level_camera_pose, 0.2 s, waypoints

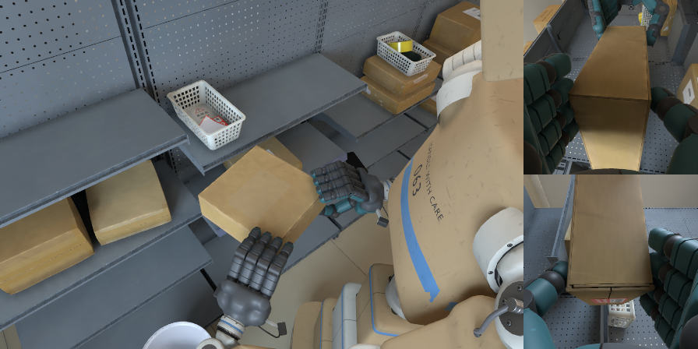R 177 803 614, -99 -4 -17, 4 -100 2, 82, tips 0 -57 180, 43 51 184, 14 51 184, -14 51 184, -43 51 184. L 36 805 442, 46 -17 87, 8 99 15, 83, tips 0 56 180, 43 -53 183, 14 -53 183, -14 -53 183, -43 -53 183. Camera 1174, 1 76 65, 100 -2 0
R544701403401496483504400502082t500500500i500500500m500500500r500500500l500500500 L509701361546483587508599515083t500500500i500500500m500500500r500500500l500500500

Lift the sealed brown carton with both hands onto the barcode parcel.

R544705403402496483504400501068t500524497i500489499m500489499r500489499l500489499 L509706360546483587508598515068t500475497i500510499m500510499r500510499l500510499
